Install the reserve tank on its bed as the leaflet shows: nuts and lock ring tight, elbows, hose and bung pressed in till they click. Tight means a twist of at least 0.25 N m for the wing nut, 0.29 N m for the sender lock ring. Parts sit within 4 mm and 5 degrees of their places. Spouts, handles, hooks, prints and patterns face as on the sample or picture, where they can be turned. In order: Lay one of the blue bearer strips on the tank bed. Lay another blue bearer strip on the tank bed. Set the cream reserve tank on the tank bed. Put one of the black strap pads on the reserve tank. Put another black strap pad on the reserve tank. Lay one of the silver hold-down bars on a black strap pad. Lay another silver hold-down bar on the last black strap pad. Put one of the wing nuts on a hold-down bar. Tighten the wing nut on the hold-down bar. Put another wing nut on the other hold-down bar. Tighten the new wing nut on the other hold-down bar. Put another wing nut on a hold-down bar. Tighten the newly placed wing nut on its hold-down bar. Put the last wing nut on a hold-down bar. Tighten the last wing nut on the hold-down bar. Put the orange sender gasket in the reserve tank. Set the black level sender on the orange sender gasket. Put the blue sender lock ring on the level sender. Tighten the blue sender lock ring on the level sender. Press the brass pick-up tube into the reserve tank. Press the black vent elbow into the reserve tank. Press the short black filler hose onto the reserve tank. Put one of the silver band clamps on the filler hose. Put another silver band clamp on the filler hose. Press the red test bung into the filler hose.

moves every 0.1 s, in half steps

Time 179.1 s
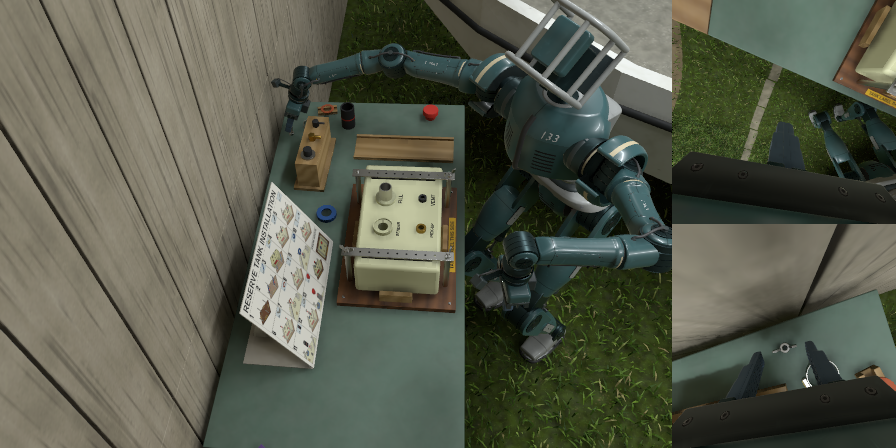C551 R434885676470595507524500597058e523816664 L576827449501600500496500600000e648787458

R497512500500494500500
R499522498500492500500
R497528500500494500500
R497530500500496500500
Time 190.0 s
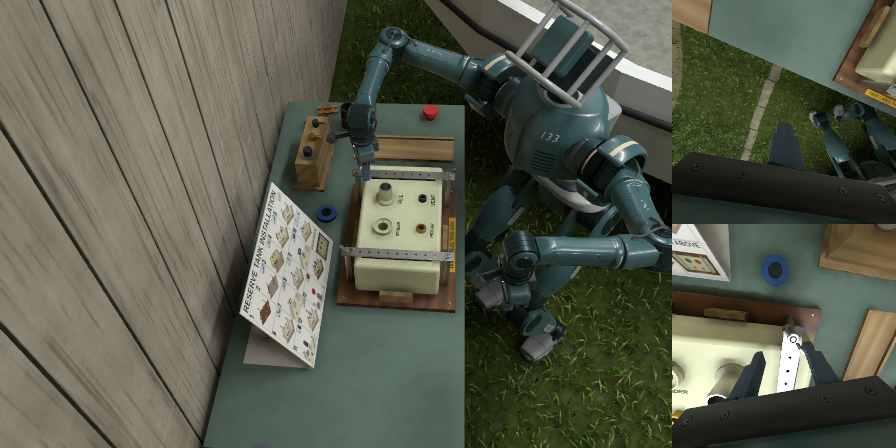C551 R497854586499600500479499598054e521796656 L576827449501600500496500600000e648787458

R505500449500508500500
R478500454499508498500
R457500466500508500500
R446500490498508501500
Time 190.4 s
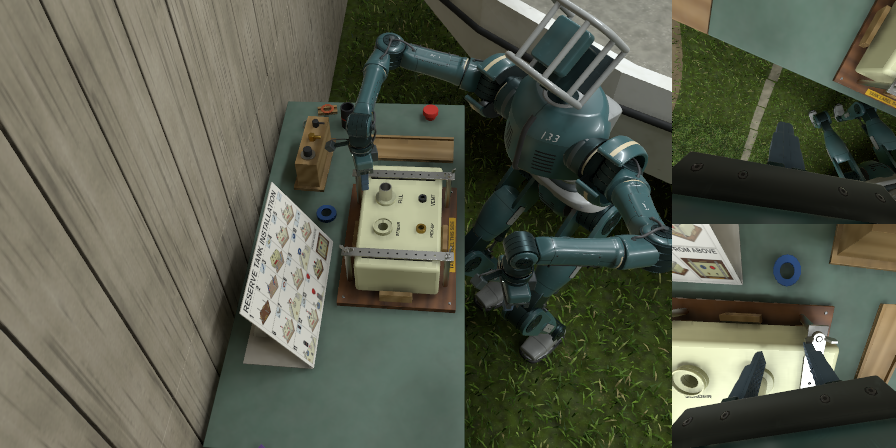C551 R494854577500600501485499599054e518796647 L576827449501600500496500600000e648787458

R446500513498508501500e500496497
R465500536498508501500
R489500550500508500500
R515502547500508500500
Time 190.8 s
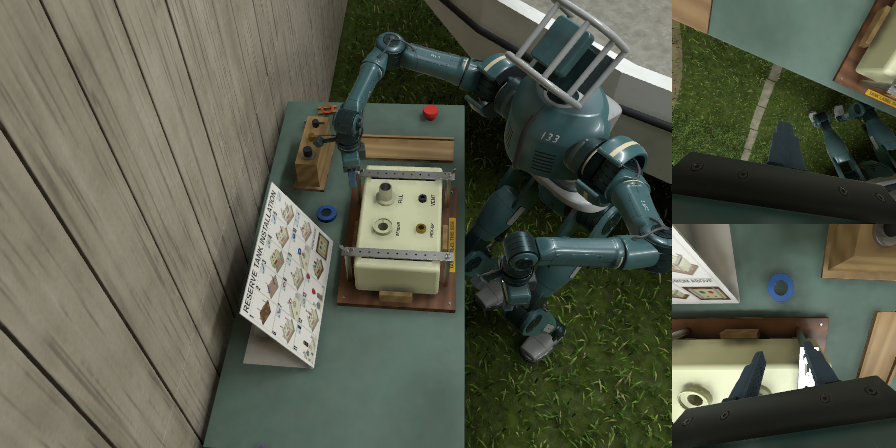C551 R487854583500600500491500600053e519796650 L576828449501600500496500600000e648787458

R535502534501508502500
R549500509501508502500
R550500488502508499500
R534500465502508499500
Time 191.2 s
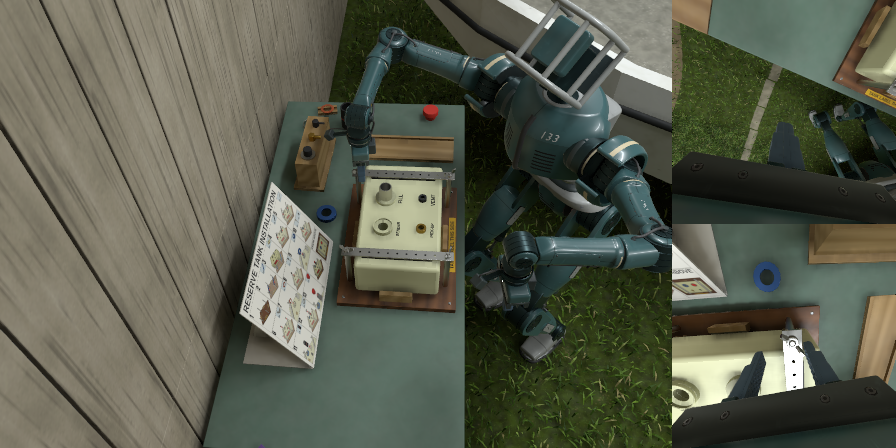C551 R495854586499600500497500600054e521796656 L576827449501600500496500600000e648787458

R511500450500508500500
R482500453499508498500
R460500466499508498500
R446500490500508500500
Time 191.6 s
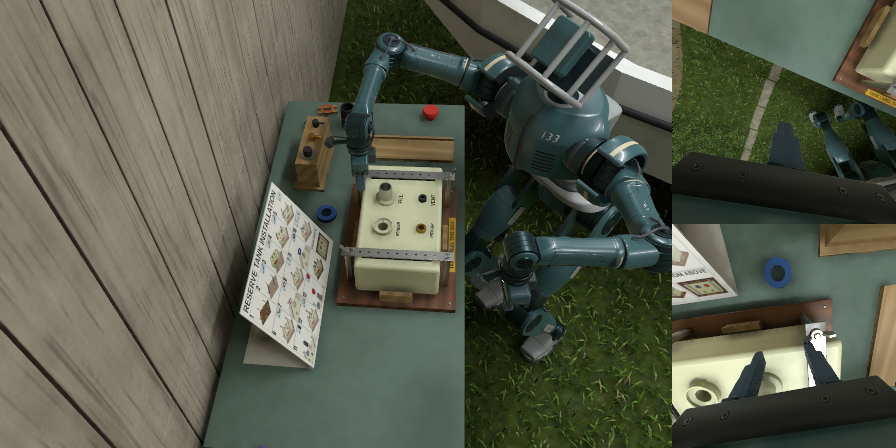C551 R493854577500600501504499600054e518795647 L576827449501600500496500600000e648787458

R448500511498508501500
R461500534498508501500
R482502551500508500500
R511502548501508502500
